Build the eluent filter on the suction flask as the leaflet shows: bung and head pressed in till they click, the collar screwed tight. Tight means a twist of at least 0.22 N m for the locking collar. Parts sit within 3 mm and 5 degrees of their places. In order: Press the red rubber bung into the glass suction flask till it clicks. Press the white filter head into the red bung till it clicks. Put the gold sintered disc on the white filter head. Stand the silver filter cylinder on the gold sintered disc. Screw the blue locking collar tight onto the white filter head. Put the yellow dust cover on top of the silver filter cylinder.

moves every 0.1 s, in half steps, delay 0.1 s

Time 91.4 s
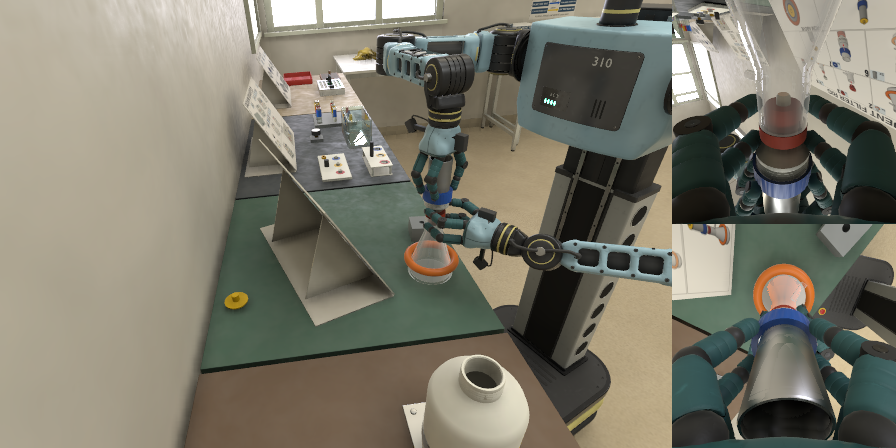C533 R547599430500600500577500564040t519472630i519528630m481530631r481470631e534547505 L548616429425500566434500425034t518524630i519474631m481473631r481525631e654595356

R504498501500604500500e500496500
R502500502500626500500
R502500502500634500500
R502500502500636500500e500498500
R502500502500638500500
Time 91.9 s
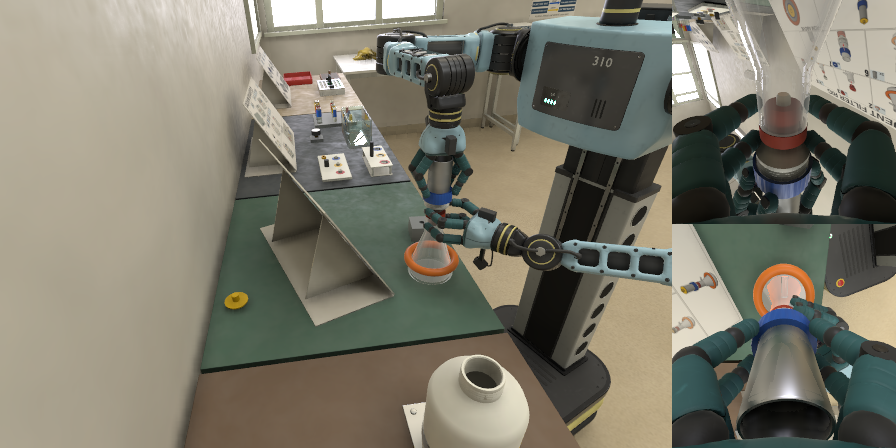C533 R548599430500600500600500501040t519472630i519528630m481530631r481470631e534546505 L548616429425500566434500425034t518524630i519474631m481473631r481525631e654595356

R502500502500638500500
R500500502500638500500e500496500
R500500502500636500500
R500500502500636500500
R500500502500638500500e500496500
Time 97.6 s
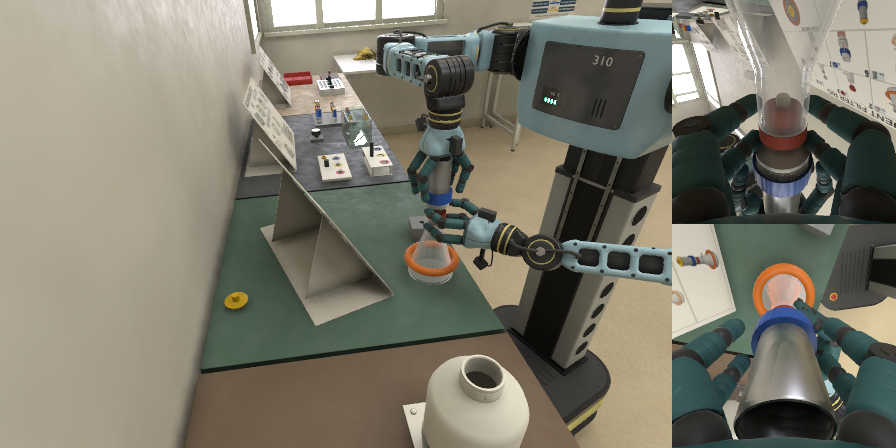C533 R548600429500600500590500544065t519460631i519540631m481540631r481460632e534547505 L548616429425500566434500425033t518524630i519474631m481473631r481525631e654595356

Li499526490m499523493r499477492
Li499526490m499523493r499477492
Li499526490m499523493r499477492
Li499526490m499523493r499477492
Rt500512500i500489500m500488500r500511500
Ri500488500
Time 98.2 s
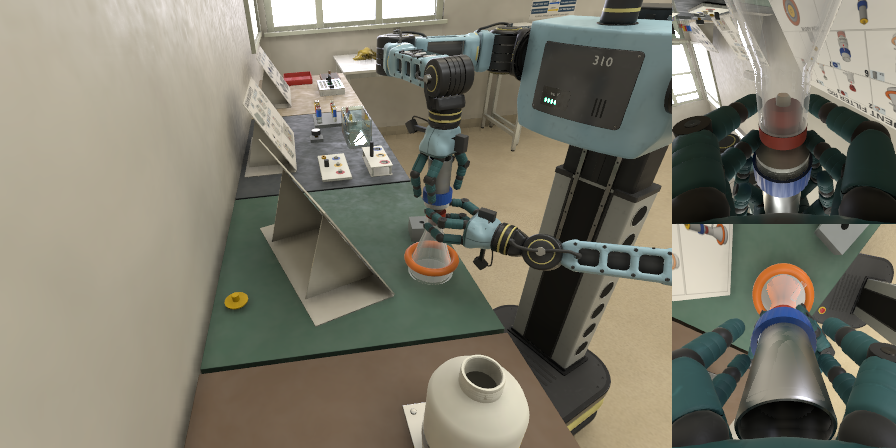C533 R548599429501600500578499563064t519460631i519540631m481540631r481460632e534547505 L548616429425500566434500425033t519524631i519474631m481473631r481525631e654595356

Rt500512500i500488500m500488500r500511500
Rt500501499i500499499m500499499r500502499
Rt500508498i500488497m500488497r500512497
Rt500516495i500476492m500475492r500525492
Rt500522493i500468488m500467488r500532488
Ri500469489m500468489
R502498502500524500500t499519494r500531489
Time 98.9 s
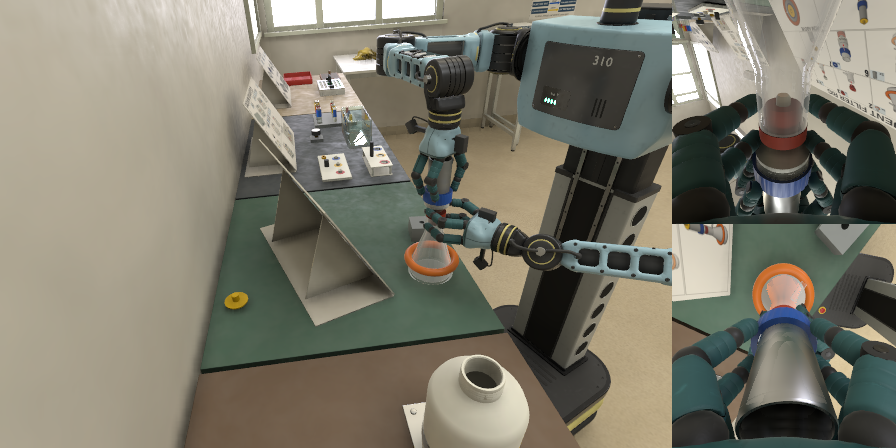C533 R548600429501600500578499563041t519472630i519529630m481529630r481470630e534547505 L548616429425500566434500425033t519524631i519474631m481473631r481525631e654595356

R502498502500566500500
R502498502500604502500
R502498502500626502500e500496500
R502498502500634500500
R500500502500636500500
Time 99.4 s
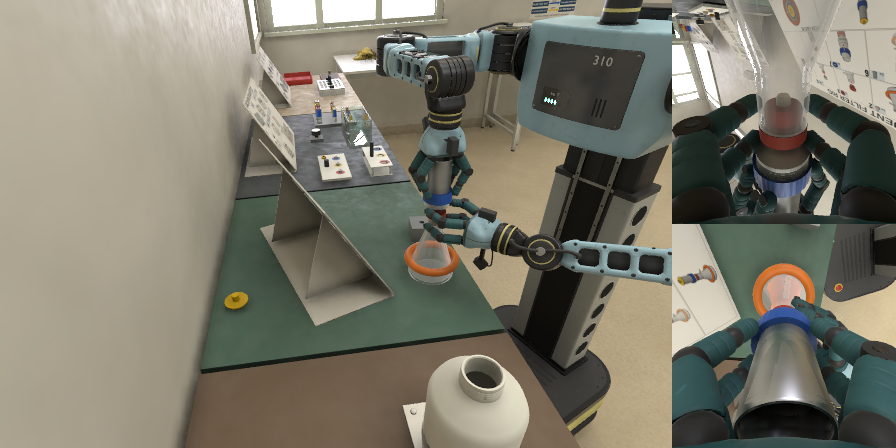C533 R548600429500600500600500510041t519472630i519529630m481529630r481471630e534547505 L548616429425500566434500425033t519524631i519474631m481473631r481525631e654595356

R500500502500636500500e500496500
R500500502500636500500
R502500502500636500500
R502500502500636500500e501494496
R500500502502638500500 Le495498495
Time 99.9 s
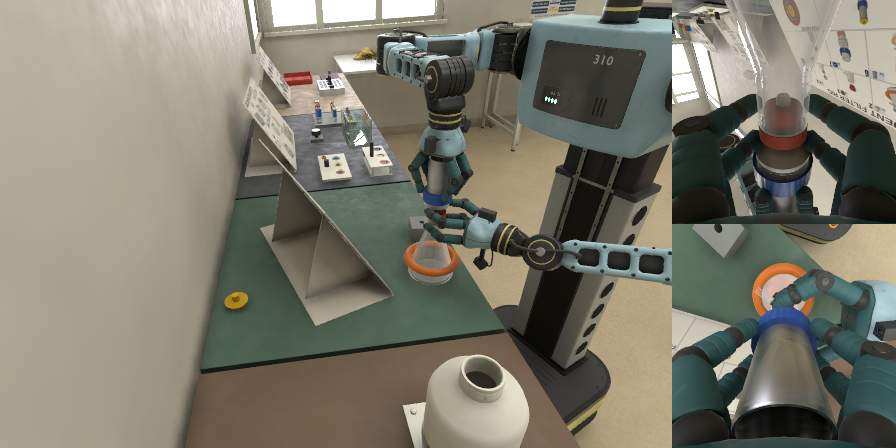C533 R548600429500600500571499429041t519472630i519529630m481529630r481471630e534546505 L548616429425500566434500425033t519524631i519474631m481473631r481525631e654595357

R500500502502638500500
R500500502500638500500
R502500502500636500500
R503500504500636500500
R502502502500636500500e500498500
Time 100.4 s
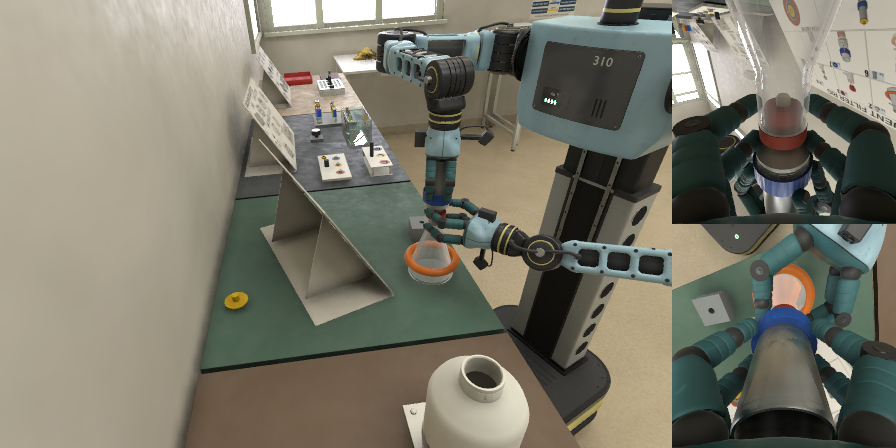C533 R548600429500600500470500405041t519472630i519529630m481529630r481471630e534545505 L548616429425500566434500425033t519524631i519474631m481474631r481525631e654594356

R500502502502636500500
R500502502502638500500
R503502504500638500500e500496500
R503502504500638500500
R503502504500636500500
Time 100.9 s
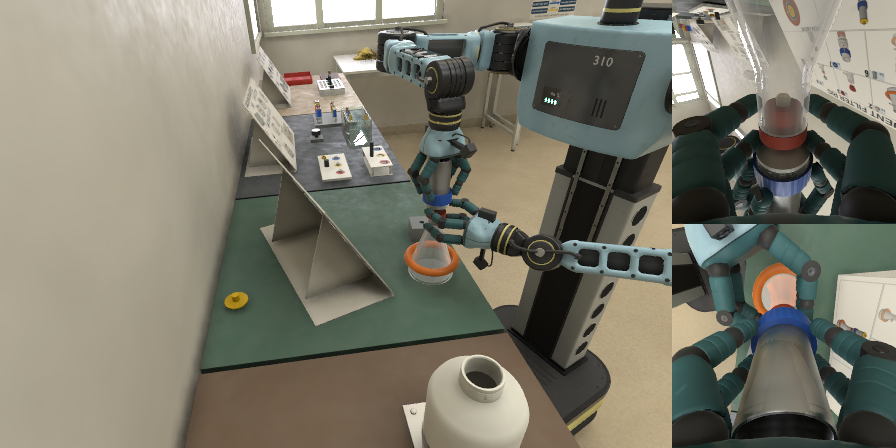C533 R548600429500600500404500473041t519472630i519529630m481529630r481471630e534545504 L548616429425500566434500425033t519524631i519474631m481473631r481525631e653594356

R502502502500636500500e501494496
R502502502500636500500
R502502502500636500500
R502502502500614500500
R502502502500572500500
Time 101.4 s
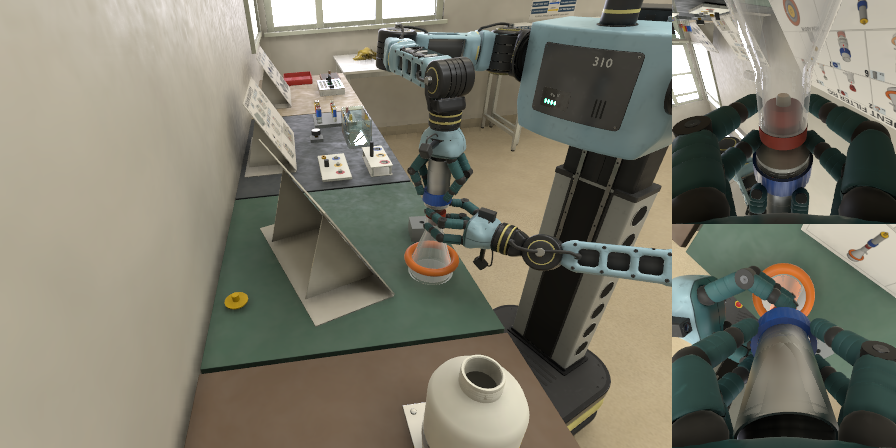C533 R548600429500600500424500565041t519472630i519529630m481529630r481471630e534544505 L548616429425500566434500425033t519524631i519474631m481474631r481525631e654595356

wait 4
R502500502t499514496i501477493m501476492r501523493
R502498502t500505499i500492498m500492498r500508498
R502496502t500499500i500501500m500501500r500499500
Rt500497500i500503500m500503500r500497500
Rt500495500i500505500m500505500r500496500
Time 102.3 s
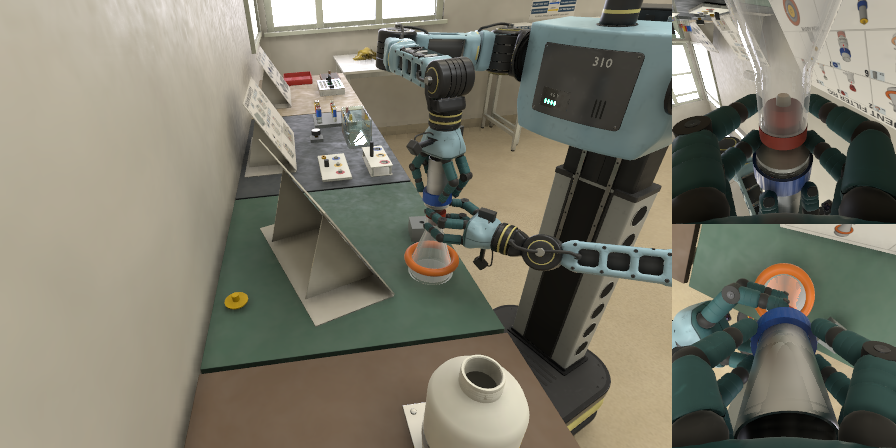C533 R548600429500600500440500580045t519470630i519531630m481531630r481468631e534544505 L548616429425500566434500425033t519524631i519474631m481473631r481525631e654595356

R502498502500492500500t499490500i500510500m500510500r500491500
R502498502500456500500t499490501r500491500e500496500
R502500500500416500500t499494501i500506501m500506501r500494501
R502500500500384500500i500502501m500502501
R502500500500372500500
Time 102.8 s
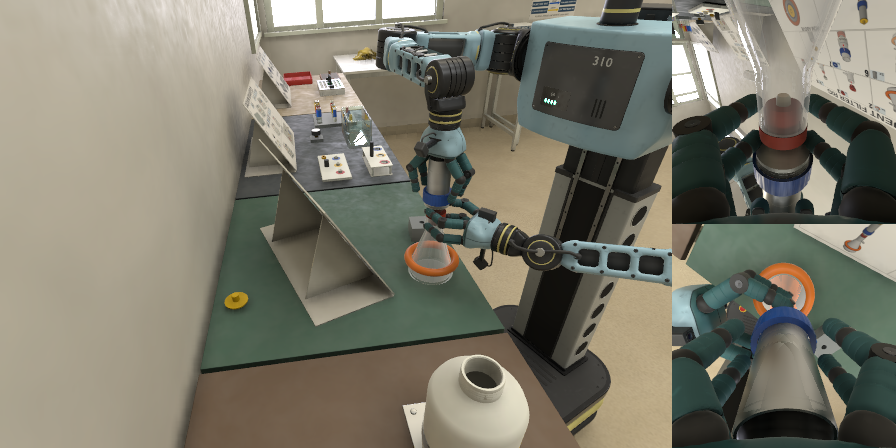C533 R548600429500600500425500566065t519459631i519540631m481540631r481460631e534543504 L548616429425500566434500425033t519524631i519474631m481474631r481525631e654595356

R502498502500366500500e500500500
R502498502500366500500r500501500
R502498502500364500500
R502498502500366500500
R502498502500366500500
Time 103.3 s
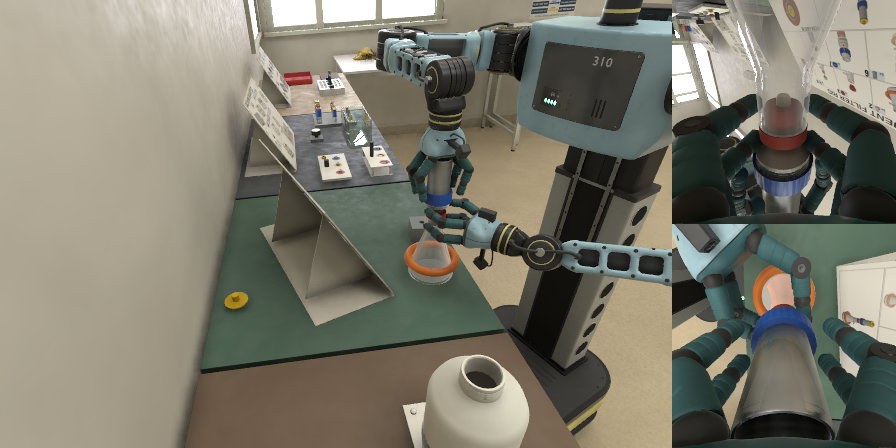C533 R548600429500600500405500468065t518459631i519541631m481541632r481460631e534544504 L548616429425500566434500425033t519524631i519474631m481474631r481525631e654595356

R502498502500366500500e500500500
R502500502500364500500
R502500502500364500500
R502500502500364500500
R502500502500366500500
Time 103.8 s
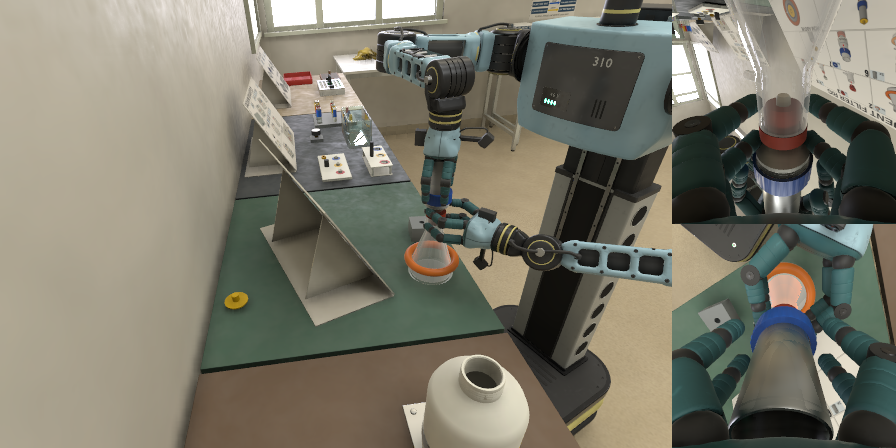C533 R548600429500600500474500403065t518459631i519541631m481541632r481460631e534545504 L548616429425500566434500425033t519524631i519474631m481474631r481525631e654595356

R502500502500366500500e500504498
R502498502500366500500
R502498500500364500500
R502498500500364500500e500498500
R502498502500364500500
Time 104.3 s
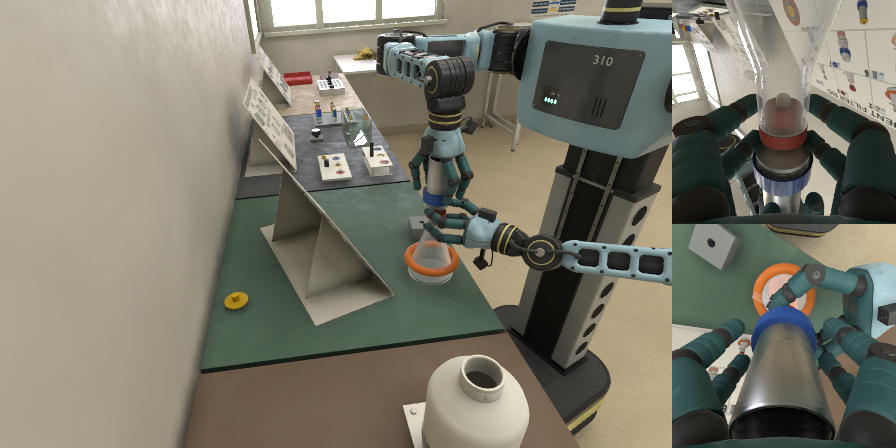C533 R548600429500600500565500424065t518459631i519541631m481541632r481460631e534546504 L548616429425500566434500425033t519524631i519474631m481474631r481525631e654594356

R502498502498366500500
R502498502498366500500
R502500502498366502500
R502500502500364502500e500498500
R502500502500372502500
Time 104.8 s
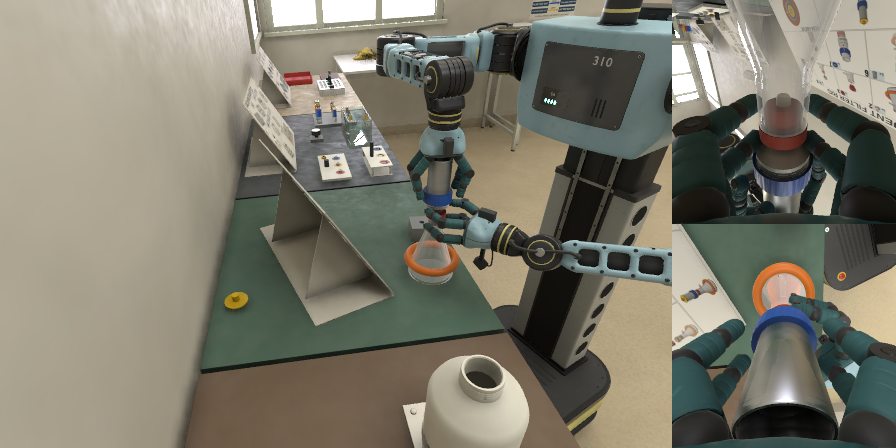C533 R548600429500600500599500512065t518459631i519541631m481541632r481460631e534547505 L548616429425500566434500425033t519524631i519474631m481474631r481525631e654594356

R502498502500408500500
R502498502500450500500
hold
hold
hold
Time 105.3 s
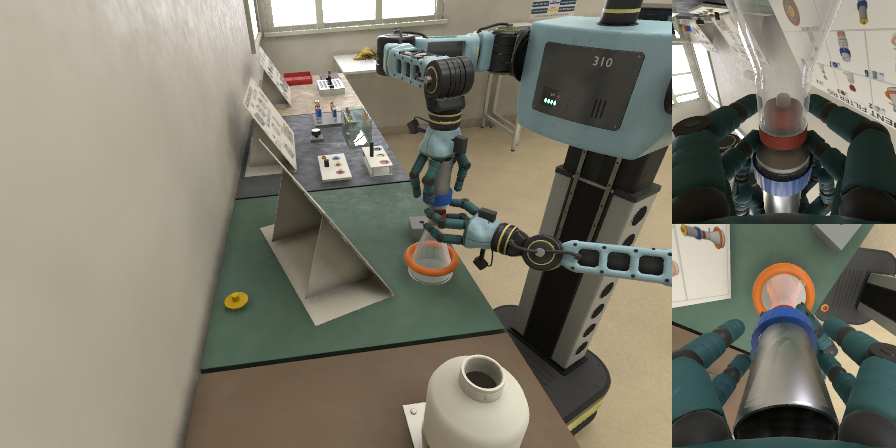C533 R548600429501600500581500558065t518459631i519541631m481541632r481460631e534547504 L548616429425500566434500425033t519524631i519474631m481474631r481525631e654595356

hold
Rt500512500i500489500m500489500r500511500
hold
Rt500512500i500489500m500489500r500512500
Rt500501500i500498499m500498499r500501499
Rt500507498i500488497m500488497r500512497
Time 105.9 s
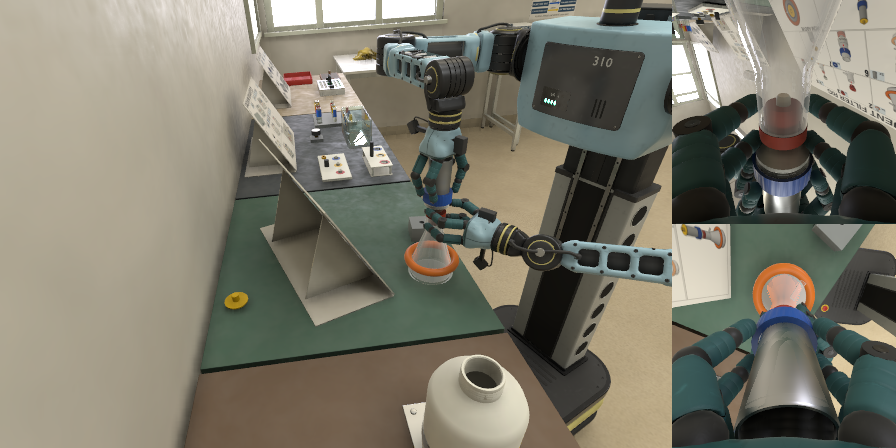C533 R548600429500600500581500558047t518469631i519532631m481532631r481468631e534547504 L548616429425500566434500425033t519524631i519474631m481474631r481525631e654595356

Rt500516496i500475493m500475493r500524493
Rt500522493i500467488m500468488r500532488
Rt500520494i500469489m500469489r500531489
R502498502500522500500
R502498502500564500500
R502498502500600500500
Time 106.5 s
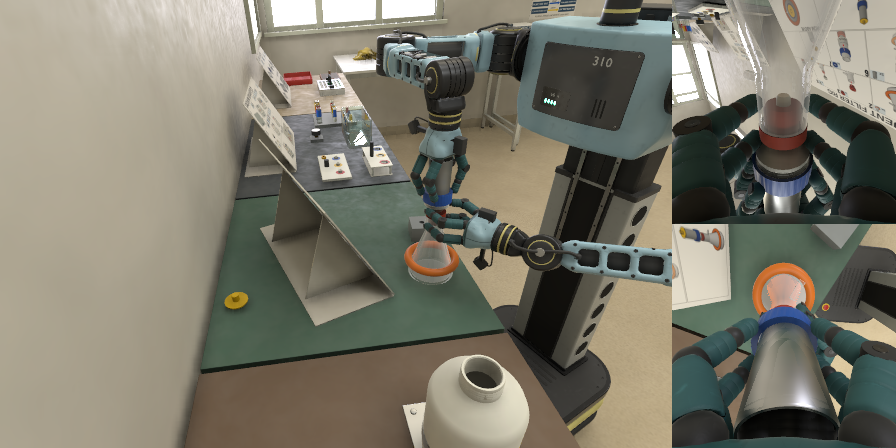C533 R548600429501600500585500553042t519472630i519530631m481529631r481471631e534547504 L548616429425500566434500425033t519524631i519474631m481474631r481525631e654595356

R502500502500622500500e500498500
R502500502500630500500
R502500502500632500500
R502500502500632500500e500498500
R502500502500632500500
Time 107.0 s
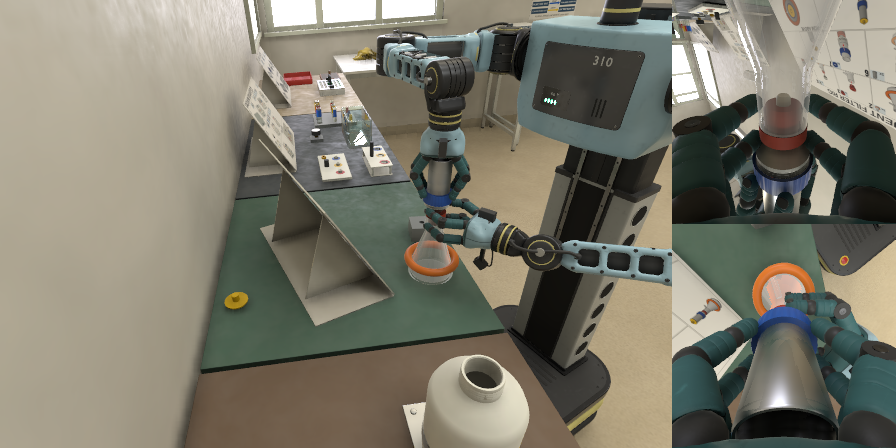C533 R548600429500600500595500469042t519472630i519530631m481529631r481471631e534547505 L548616429425500566434500425033t519524631i519474631m481474631r481525631e654594356

R502500502500632500500
R502500502500632500500e500496500
R502500502500632500500
R502500502500632500500
R502500500500632500500e500496500
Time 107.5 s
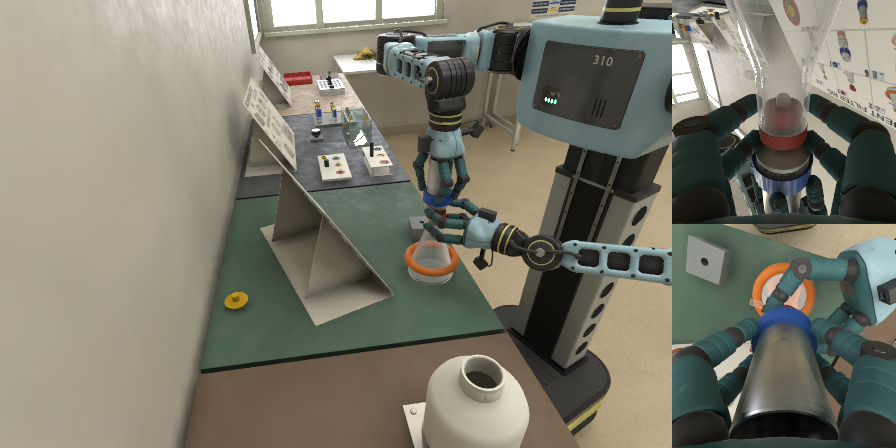C533 R548600429500600500529500404042t519472630i519530631m481529631r481471631e534546505 L548616429425500566434500425033t519524631i519474631m481474631r481525631e654594356

R502500500500632500500
R500502502500632498500
R500502502500632498500e500498500
R500502502500632500500
R502502502500632500500
